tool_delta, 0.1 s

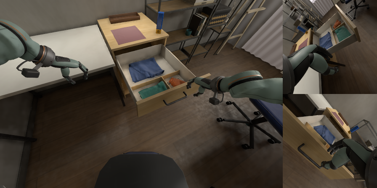R 258 396 271, -3 100 7, -41 -7 91, 36, tips 13 15 104, 18 64 105, 3 63 105. L -268 309 271, -10 99 -10, -70 -14 -70, 35, tips 13 -15 104, 18 -63 105, 4 -63 105. Base. Head 0 42. Camera 1232, 0 84 54, 100 0 0

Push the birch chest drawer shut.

R503494513489500500501t500500500i500500500m500501500 L500500500500500500499t500500500i500500500m500500500
